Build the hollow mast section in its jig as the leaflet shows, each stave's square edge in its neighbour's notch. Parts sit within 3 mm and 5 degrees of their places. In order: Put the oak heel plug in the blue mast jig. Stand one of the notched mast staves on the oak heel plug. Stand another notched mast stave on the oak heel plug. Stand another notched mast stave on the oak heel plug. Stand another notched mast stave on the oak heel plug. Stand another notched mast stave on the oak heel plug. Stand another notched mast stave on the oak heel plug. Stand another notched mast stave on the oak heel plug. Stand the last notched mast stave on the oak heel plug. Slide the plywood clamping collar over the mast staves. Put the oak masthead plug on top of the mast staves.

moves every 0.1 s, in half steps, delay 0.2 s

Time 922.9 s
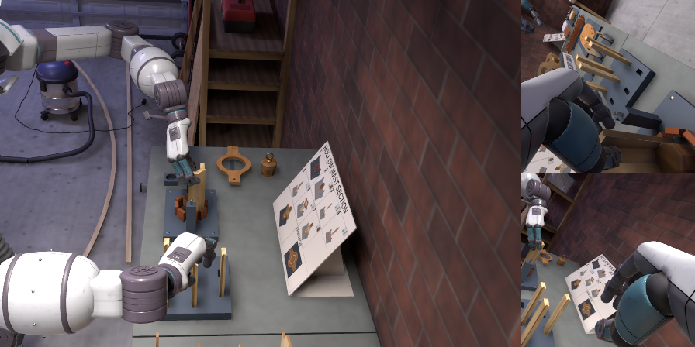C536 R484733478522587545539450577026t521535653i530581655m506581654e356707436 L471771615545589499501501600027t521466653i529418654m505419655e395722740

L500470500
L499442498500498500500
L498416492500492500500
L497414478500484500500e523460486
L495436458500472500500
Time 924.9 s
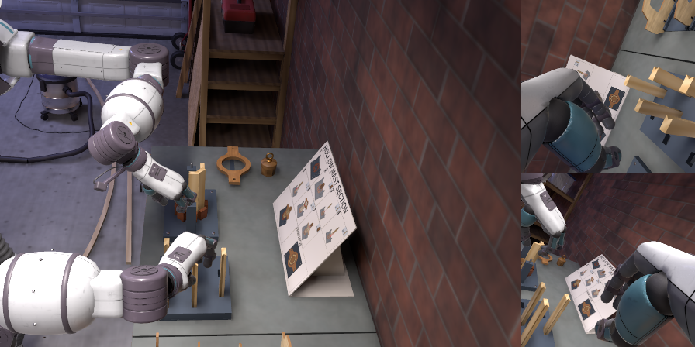C536 R484733478522587545539450577026t521535653i530581655m506581654e356707436 L463749550509589545402500520026t521466653i529418654m506419655e434699646

L502570487499478498500e493542460
L502580499500492500500e498548486
L501584502e499554496
L498574501e498558501
L497554499499500498500
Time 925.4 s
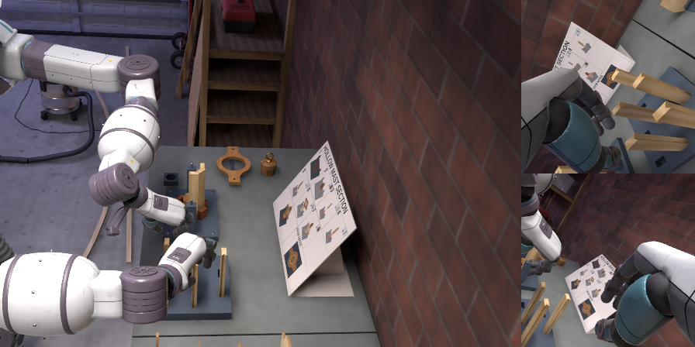C536 R484733478522587545539450577026t521535653i530581655m506581654e356707436 L462763541495588547400500490026t521466653i529418654m506419655e431702626

L500530500
L500512500
hold
hold
hold
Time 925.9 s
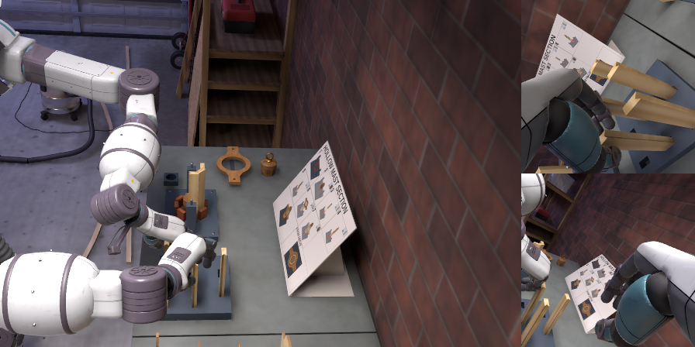C536 R484733478522587545539450577026t521535653i530581655m506581654e355707436 L462775541496588547400500490026t521466653i529418654m506419655e430711626

Lt500498501i500503500m500504500
Lt500497501i500505500m500505500
Lt500496500m500505500
Lt500494500i501505500m500505500
Lt500494500i501505500m500505500
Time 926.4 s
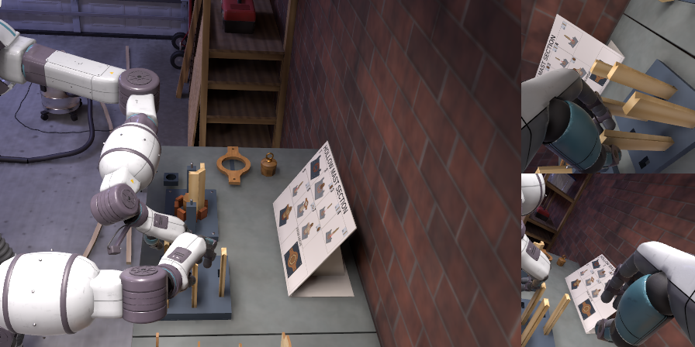C536 R484733478522587545539450577026t521535653i530581655m506581654e356707436 L462775541496588547400500490021t522464654i529422655m506422655e430711626

Li500505500m500505500
Lt500495500i500505500m500506500
Lt500499500i500501500m500501500
Lt501490497i500505498m500502498
Lt502481494i499510496m500505497
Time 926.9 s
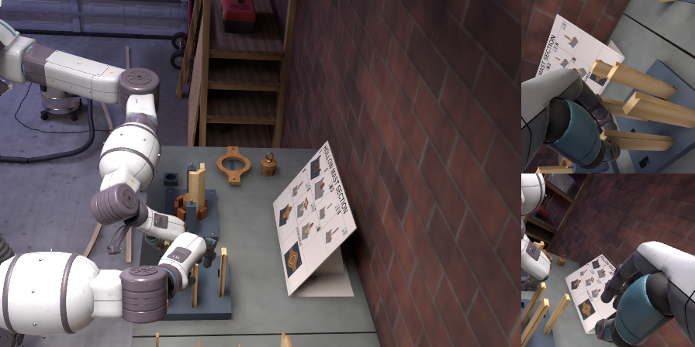C536 R484733478522587545539450577026t521535653i530581655m506581654e356707436 L462775541496588547400500490010t522459654i530428655m506429655e430711626

Lt502475491i499514494m500508496
Lt502477491
Li500515494m500509496
hold
hold
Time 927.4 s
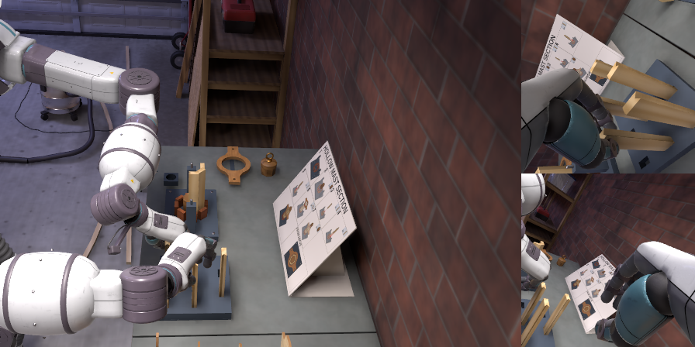C536 R484733478522587545539450577026t521535653i530581655m506581654e356707436 L462775541496588547400500490007t522456653i529428654m506428654e430711626

L500482500
L500456500
L500422500500504500500
L499400503500512500500e506438517
L494400514500528500500e510430543
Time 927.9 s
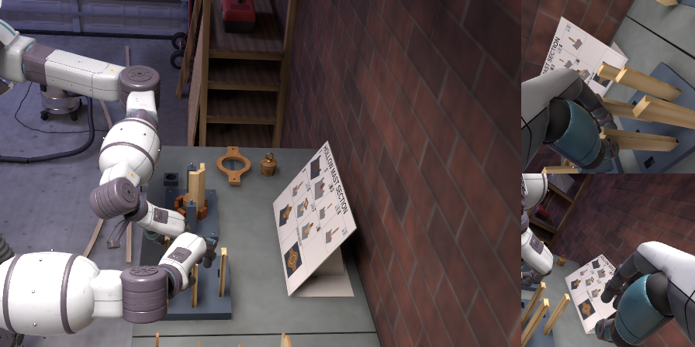C536 R484733478522587545539450577026t521535653i530581655m506581654e356707436 L462769541496588547400500491007t522456653i530428654m505429654e431709626

L489418531501542502500e511432572
L488450552501552502500e510424602
L486474568500556500500e505434625
L483494577499558503500e501470639
L482498580499560503500e494488649
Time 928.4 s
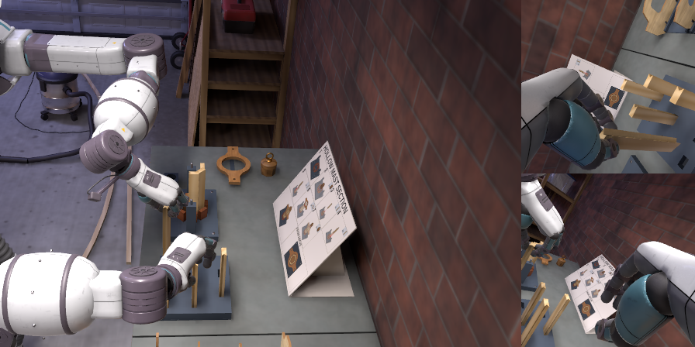C536 R484733478522587545539450577026t521535653i530581655m506581654e355707436 L460748548513588546403501526007t522456653i530428654m505429654e433690641

L482502580499560503500e487516655
L483502579499558503500e477526655
L484504581499558503500
L484502581499560503500
L483504583499560503500
